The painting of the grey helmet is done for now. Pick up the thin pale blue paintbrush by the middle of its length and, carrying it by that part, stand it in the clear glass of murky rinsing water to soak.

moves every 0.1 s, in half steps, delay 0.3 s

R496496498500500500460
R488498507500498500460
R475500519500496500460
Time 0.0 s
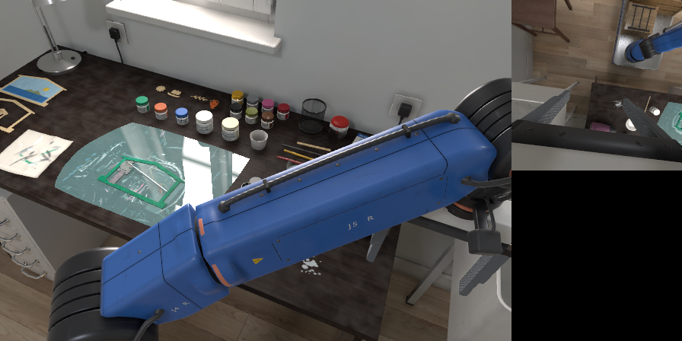C547 R568638323500600500408500539128

R453502540500492500500
R430504560500488500460
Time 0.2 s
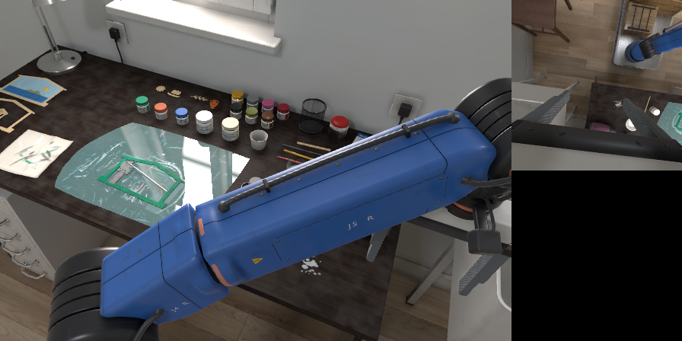C547 R567638323500600500408500539128

R414506570501486498462
R410508573503484499500
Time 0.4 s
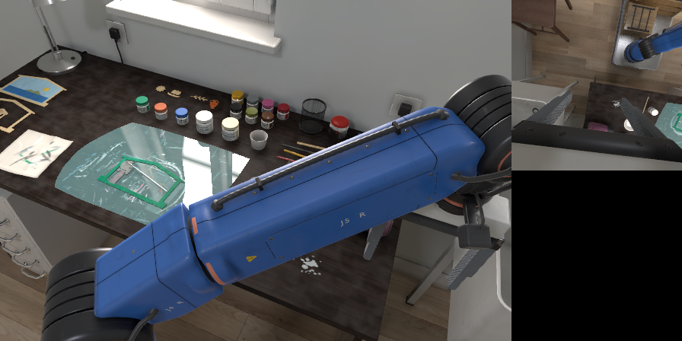C547 R563638327500600500407500536088

R411510575502484501500
R413512576502484501500
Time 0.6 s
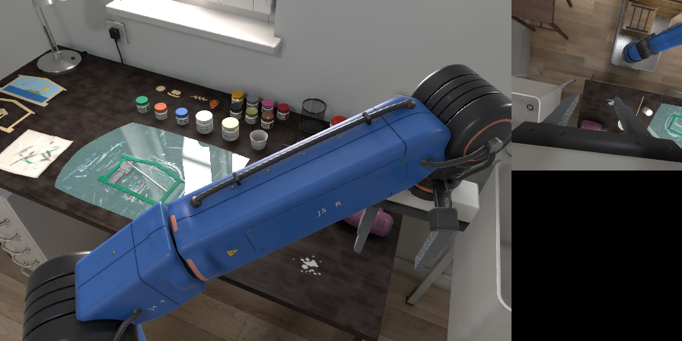C547 R555639334501600499405501532053

R411514575502484501500
R410514573502484501500
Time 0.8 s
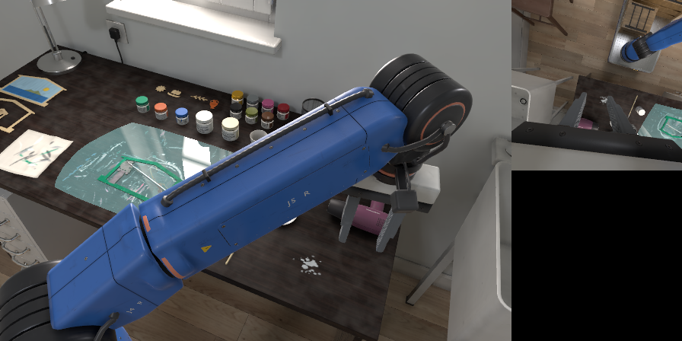C547 R546641342501600499403501526050

R411516575502482501500
R413518576504482502500
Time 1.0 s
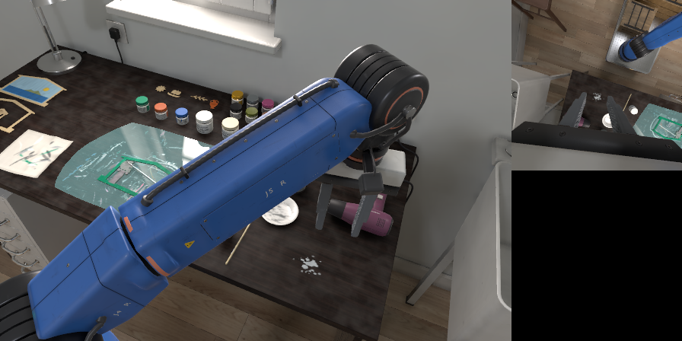C547 R539642348501600499402501522050

R413520576503482504500
R414520575501482503500
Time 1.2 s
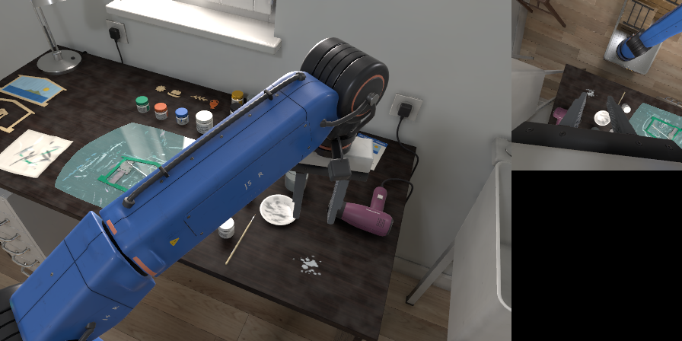C547 R528645358501600499401501514050

R414522575502482501500
R414524575504482502500
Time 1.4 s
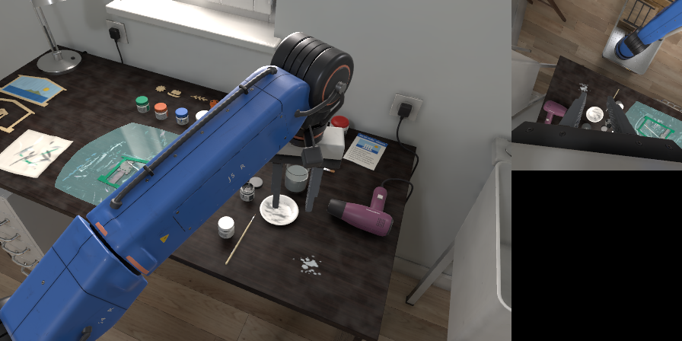C547 R519647365501600499400501508050

R414526575504482502500
R414528575501482503500
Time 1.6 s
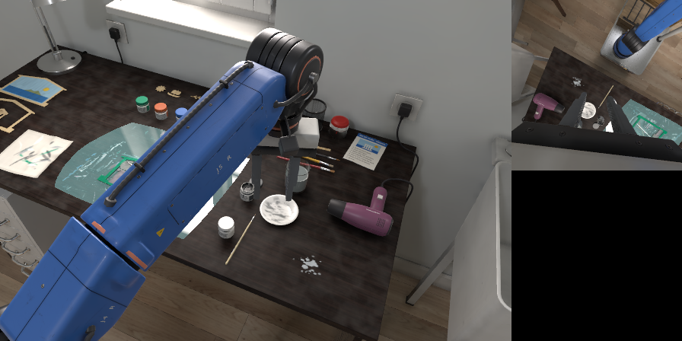C547 R510650373501600499400501501050

R414530575501482503500
R414532575503482504500
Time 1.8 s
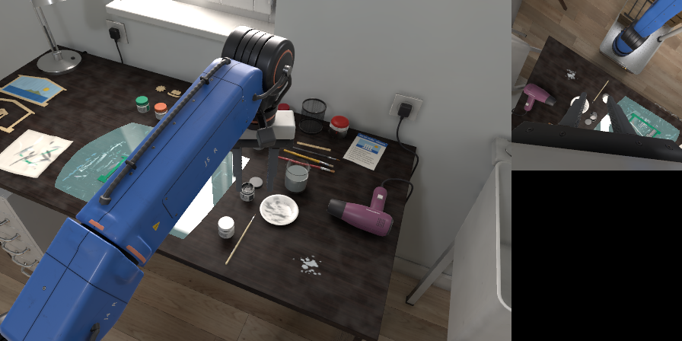C547 R501653381501600499400501495050

R416534575504480502500
R417536574502480501500
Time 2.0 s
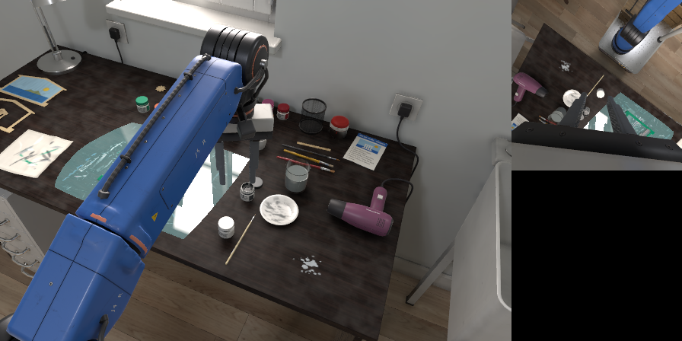C547 R494655386501600499400501490050

R417538574501480503500
R417540574501480503500
